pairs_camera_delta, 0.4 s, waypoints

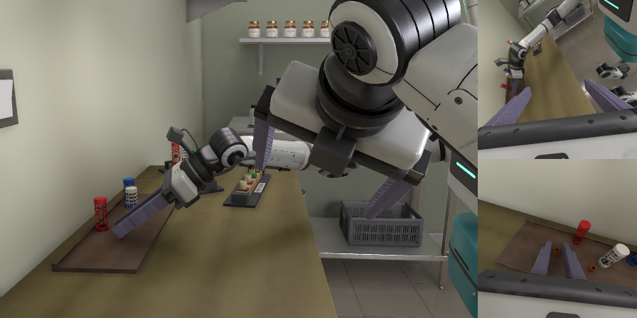R -228 132 824, -80 60 2, -14 -22 96, 27. L 92 27 499, -1 43 90, 90 41 -18, 128. Base. Camera 1196, 0 -98 -22

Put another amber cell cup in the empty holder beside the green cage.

R: position x=+0 y=-2 z=+0 grip=-21 | base forward=+0 left=+0 turn_left=+0.0
